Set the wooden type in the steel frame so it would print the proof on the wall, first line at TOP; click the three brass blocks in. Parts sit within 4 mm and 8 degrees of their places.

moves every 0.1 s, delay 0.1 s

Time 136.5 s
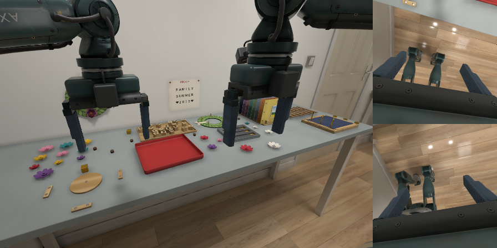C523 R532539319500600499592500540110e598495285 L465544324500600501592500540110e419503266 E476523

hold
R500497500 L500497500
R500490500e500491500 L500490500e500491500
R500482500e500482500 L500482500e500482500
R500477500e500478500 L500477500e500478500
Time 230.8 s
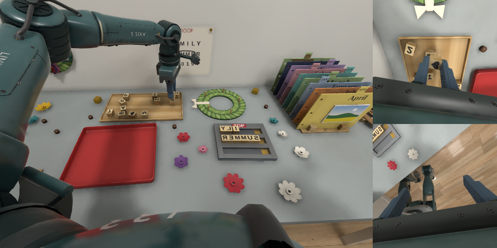C545 R588531272499600499593500464110e610487202 L490596378500600501460501408023e434525330 E521546

L529500463500554500500
L530500464500553500500
L530500464499553500500e510498501
L529500464499553500500e512497501
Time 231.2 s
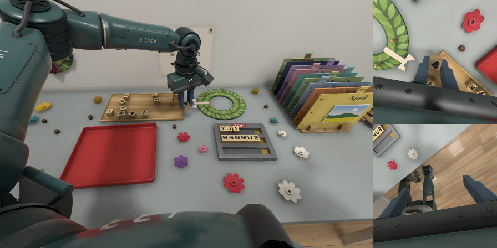C545 R588531272499600499593500464110e610487202 L504596362500600501406500467023e437524330 E521546

L529500463499553500500e514498501
L530500463499553500500e516499501
L530500464500553500500
L529500464500554499500
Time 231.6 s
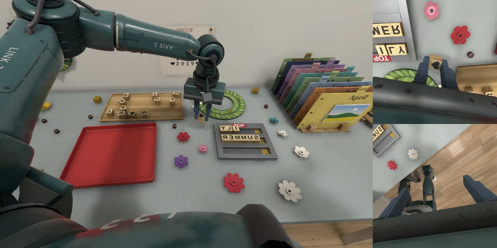C545 R588530272499600499593500464110e610487202 L517596345500600501412499547023e445523330 E521546

L529500464499553500500
L529500465499552500500
L528502467500549500500
L524504471500543500500
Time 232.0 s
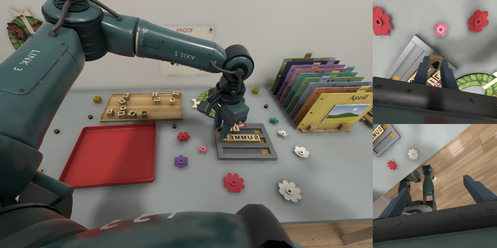C545 R588530272499600499593500464110e610487202 L529596330500600501471499596023e455525331 E521546

L516503480499530500500
L508502490499515499500e508500499
L503501496500506499500
hold
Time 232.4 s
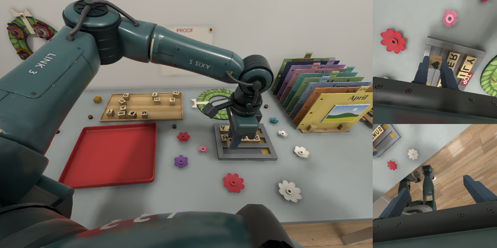C545 R588530272500600499593500464110e610487202 L534597324501600501501499600023e460526330 E521546

hold
hold
L500509501
L499517501500499501500
L496516501
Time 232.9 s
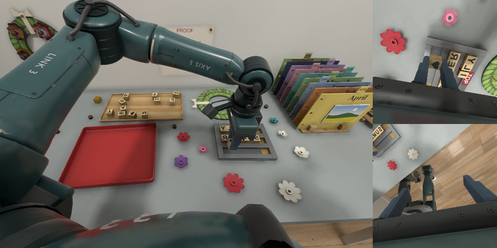C545 R588530272499600499593500464110e610487202 L534600324501600501501499600023e461528330 E521546

L494510501
L494508500
L495508500
L497505500
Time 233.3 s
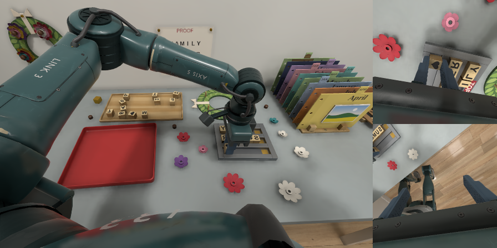C545 R588530272499600499593500464110e610487202 L532605324500600501501499600023e459529331 E521546

hold
hold
L500500500500500500510
L500500500500500500507
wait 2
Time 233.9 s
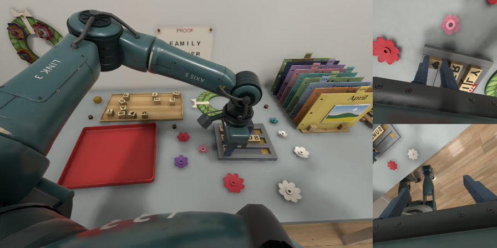C545 R588530272499600499593500464110e610487202 L532606324501600501501499600023e459530331 E521546

hold
hold
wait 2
L500492500
L499484500
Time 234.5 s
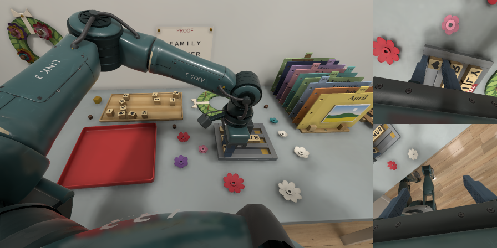C545 R588530272499600499593500464110e610487202 L531605324500600501501499600030e459529331 E521546

L495481502500498500500
L489483505499493500500
L474489512500484500500
L458496518500475500500
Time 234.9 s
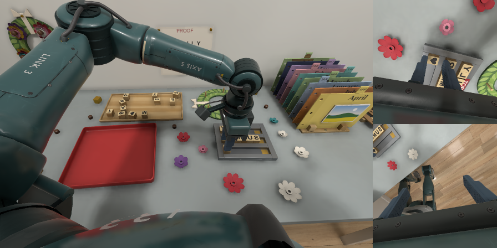C545 R588530272499600499593500464110e610487202 L528598326501600501493499600030e451525331 E521546

L447500523500470500500e449495497
L443501525500467500500e446496493
L442500525500466500500e446499489
L442500526500466501500
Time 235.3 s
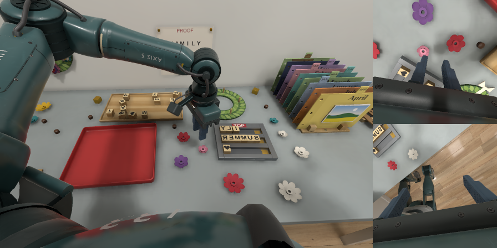C545 R588531272499600499593500464110e610487202 L504597336501600501448500585030e427524328 E521546

L441500526500466501500
L442500525500466500500
L442500525500466500500
L442500526500466501500e466505479
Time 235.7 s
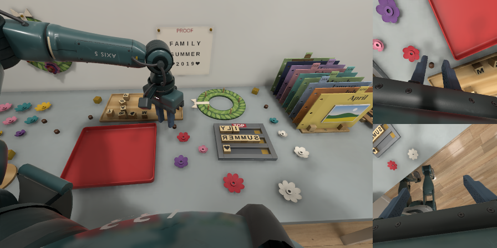C545 R588530272499600499593500464110e611487202 L478597348501600501412500547030e406527319 E521546

L442501526500466501500e469504478
L443501526500466501500
L447503524500469501500
L453506520501473501500
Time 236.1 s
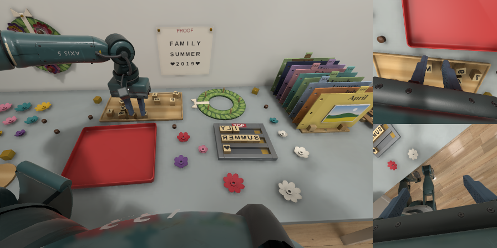C545 R588530272499600499593500464110e611487202 L452597360500600501400500496030e395530310 E521546

L468505514501482500500
L484503507500491500500
L495502503500496501500
hold
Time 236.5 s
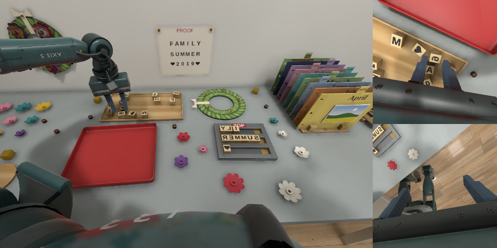C545 R588530272499600499593500464110e610487202 L440599365500600501404500472030e392532308 E521546

hold
hold
L501506501
L501513503501500499500
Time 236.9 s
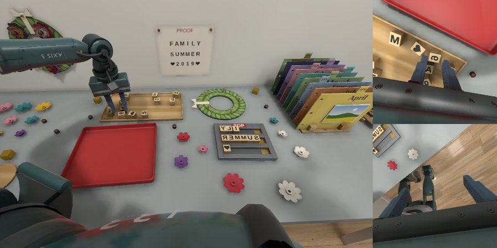C545 R588530272499600499593500464110e610487202 L440600366499600501404500472030e392532308 E521546

L500514502
L500511501
L500507501
L500504500500501500487
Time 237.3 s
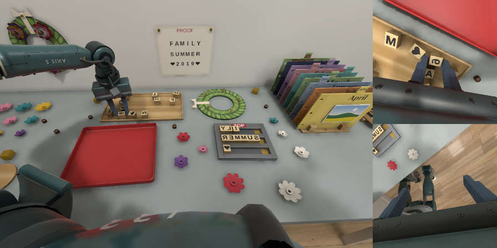C545 R588530272499600499593500464110e610487202 L440605366500600502404501472030e393533309 E521546

hold
hold
L500500500
hold
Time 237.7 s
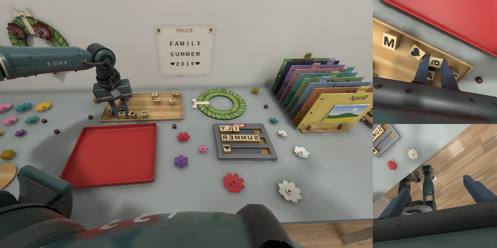C545 R588530272499600499593500464110e610487202 L440606366500600502404501473023e393533309 E521546

L500500500500500500493
L500500500500500500504
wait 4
L500494500
L500487500
L502480499500501500500
L507476497500503500500e501492500
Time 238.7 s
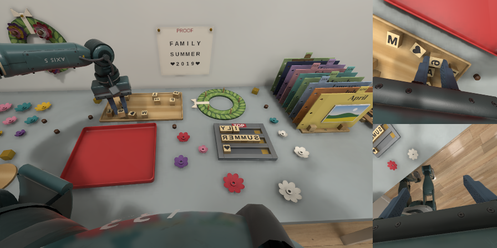C545 R588530272499600499593500464110e610487202 L441601366500600502404501473023e392532308 E521546

L520482492500510500500e505491504
L534493486499518500500e510493509
L546499481499525500500e517494515
L554500478500529500500e524492519
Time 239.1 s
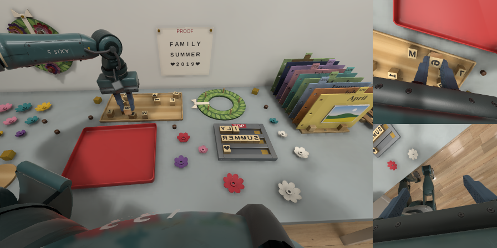C545 R588531272499600499593500464110e611487202 L455596360500600501400500498023e397529312 E521546

L558500476500531500500e527491520
L558499476500531500500e533493522
L557500477500531500500e538493522
L557500477500531499500e541493520
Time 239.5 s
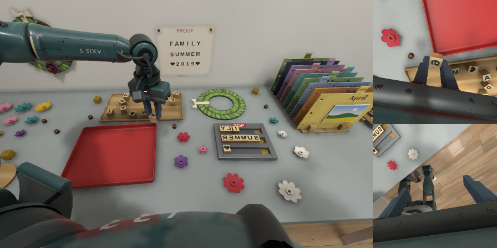C545 R588530272500600499593500464110e610487202 L480596349500600502411499545023e411525322 E521546

L557500476499530499500
L557500476500530500500
L558500477500531500500
L558500477500531500500
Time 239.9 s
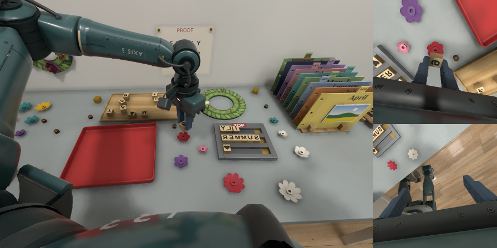C545 R588530272500600499593500464110e610487202 L506596338500600501442499581023e433524329 E521546

L557500476500530499500e553499506
L556500477500530499500
L553502479500529499500
L546504481500525500500
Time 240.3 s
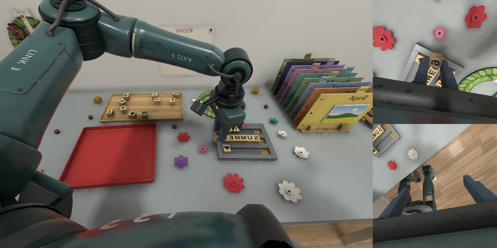C545 R588531272500600499593500464110e610487202 L531597328500600501484499599023e457525330 E521546

L532504487500517500500
L516503493500508499500
L505501498500503499500
L501500500
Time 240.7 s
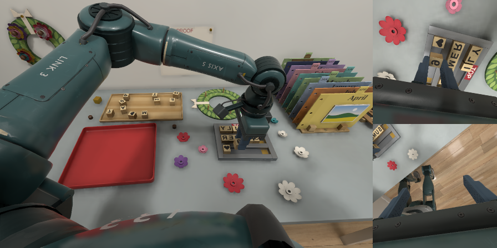C545 R588531272500600499593500464110e611487202 L540598324501600501501499600023e466527329 E521546

hold
hold
L500507500
L499514500
L496514500499500500500
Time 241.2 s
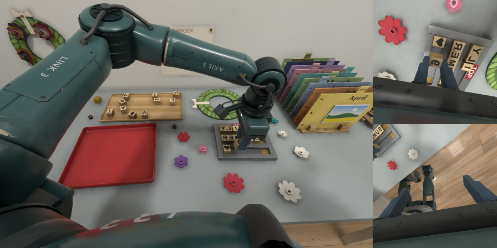C545 R588531272499600499593500464110e610487202 L540600324501600501501499600023e466529329 E521546

L494511500
L494509501
L495507500
L497504500
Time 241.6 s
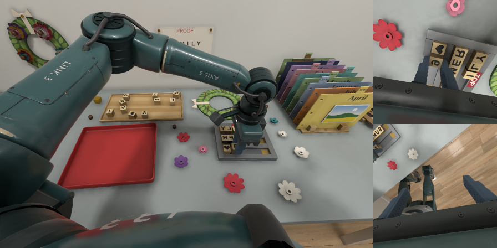C545 R588531272499600499593500464110e611487202 L538605324501600500502500600023e464531330 E521546

hold
hold
L500500500500500500510
L500500500500500500507
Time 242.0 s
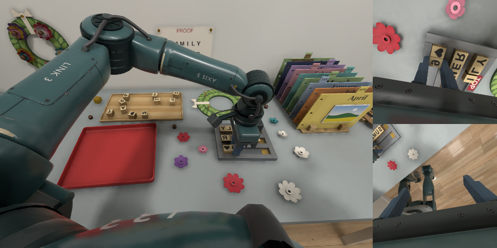C545 R588531272499600499593500464110e610487202 L538605324501600500501500600024e464531330 E521546

hold
hold
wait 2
L500493500
L499485501
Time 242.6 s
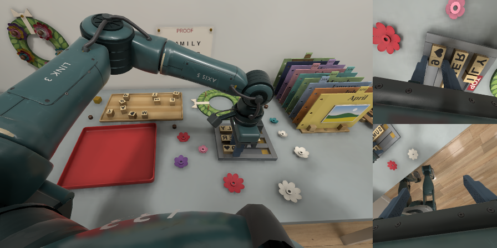C545 R588531272499600499593500464110e610487202 L538605324501600500501500600030e464530330 E521546

L496481504500502500500
L491482509500506500500
L477490520500514500500
L464497533500522500500
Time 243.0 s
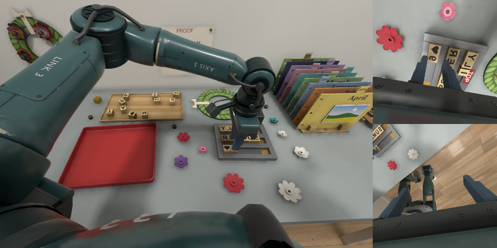C545 R588531272499600499593500464110e610487202 L534597327501600500509500600030e457527331 E521546

L455500541500527500500e457500502
L452500544500530500500
L451500546500531500500
L450501546500531501500
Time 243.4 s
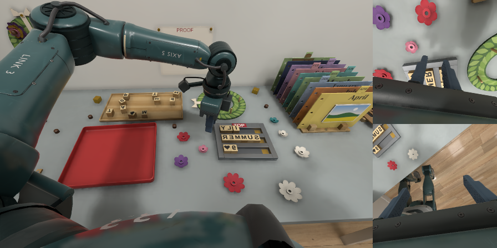C545 R588530272499600499593500464110e610487202 L514596346501600500549499587030e438528331 E521546

L450501546501531501500
L451500546501531500500
L450500546500531500500
L451501545500531501500e485502496
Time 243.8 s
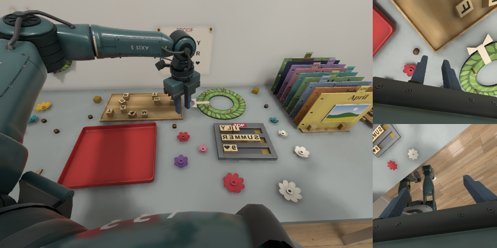C545 R588530272499600499593500464110e610487202 L492597367501600501583499556030e425532329 E521546

L455504542501529501500
L461505537501526500500
L473506525500518500500
L486504513500509501500
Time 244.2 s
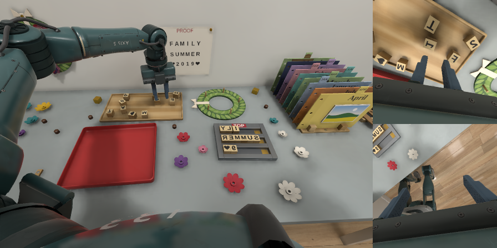C545 R588530272499600499593500464110e611487202 L473599384501600501598499519030e423534328 E521546

L496501505501504501500
L500500501
hold
hold
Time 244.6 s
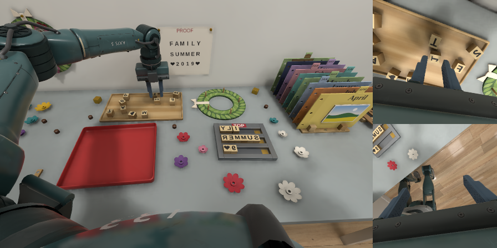C545 R588530272499600499593500464110e610487202 L471599386500600501599500513030e423534328 E521546

L500507499
L500514499
L500515499
L501511500500500499500
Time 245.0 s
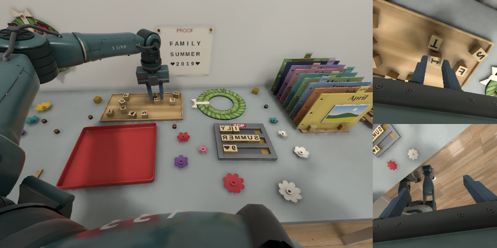C546 R588530272499600499593500464110e610487202 L471604386500600502599500513030e423536328 E521546

L500507500
L500504500500500500487
hold
hold
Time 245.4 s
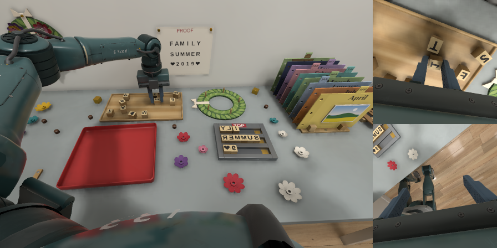C545 R588530272499600499593500464110e610487202 L471606386500600502599500513024e423537328 E521546

hold
L500500500
L500500500500500500493
L500500500500500500504
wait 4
L500494500
L500487500
L502479498
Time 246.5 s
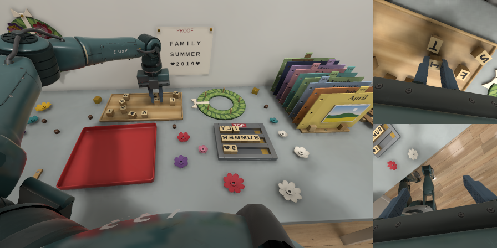C546 R588530272499600499593500464110e610487202 L471604386500600502599500513023e423536328 E521546

L506476495499497500500
L516482487499491500500
L529493476500484500500
L539499467500478500500e508492502
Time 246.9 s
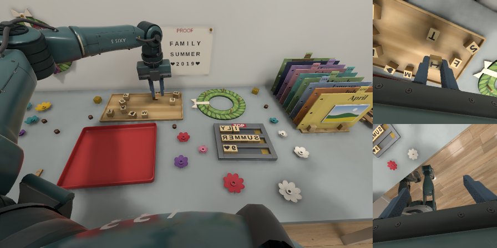C545 R588530272499600499593500464110e610487202 L476596382500600501597499523023e423533328 E521546

L546500462500474500500
L549500460500473500500
L548500459500473500500
L548500459500472499500
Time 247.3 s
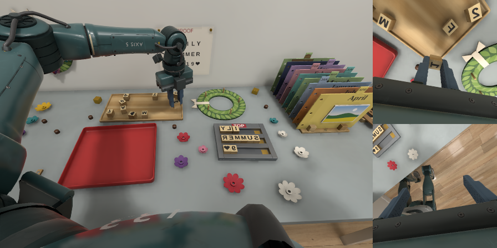C545 R588531272499600499593500464110e610487202 L497596364500600501582499558023e431530330 E521546

L549500459500472499500
L549500460499472499500e536492503
L549500460499472500500e540492501
L548499460500472500500
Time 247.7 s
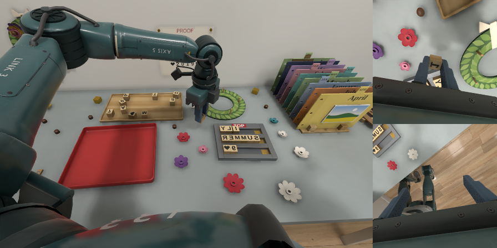C545 R588530272499600499593500464110e610487202 L518596346501600501550499586023e447527331 E521546

L548500460500472499500
L545502462500474499500
L539504467500478500500
L526503478500485500500
